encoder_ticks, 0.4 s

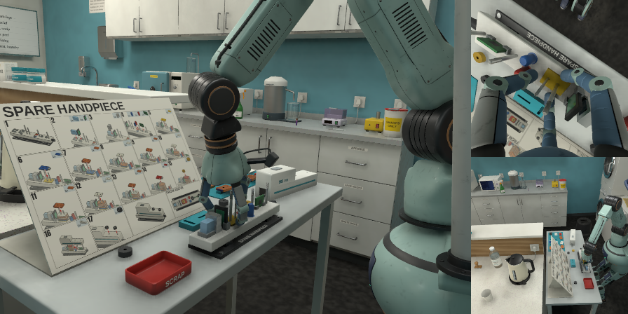R joints -40 22 117 -25 50 -31, 318 197 51, 0 -31 -95, 0 95 -31, 39, tips 0 -28 147, 24 13 146, -23 14 146. Torso joints 278. Base. Camera -75 800 327, 53 -82 -22, -83 -55 4
1598,2303,3376,1767,2614,1690,39,0,-28,147,24,13,146,-23,14,146,278,0,0,2048

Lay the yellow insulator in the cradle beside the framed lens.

1596,2274,3370,1779,2647,1674,46,0,-29,147,26,16,147,-26,17,147,278,0,0,2048
